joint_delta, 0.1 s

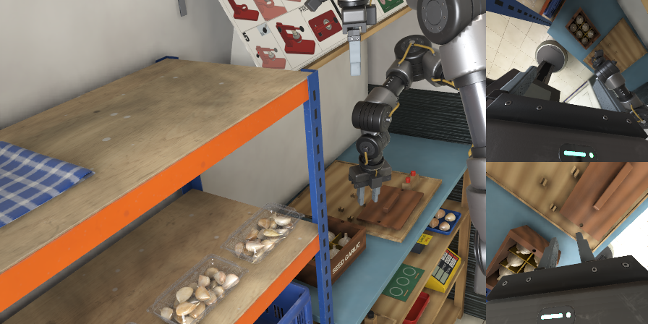R joints 105 33 -120 119 -72 -7 40, 482 -274 968, 13 -14 -98, -72 -69 0, 34. L joints 165 -14 -141 65 -8 94 -127, 426 -42 1463, 0 0 -100, 34 -94 0, 110. Torso joints 788. Base. Camera 53 1015 1811, 49 -75 -45, -86 -49 -12

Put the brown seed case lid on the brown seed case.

R502548499492496523541500
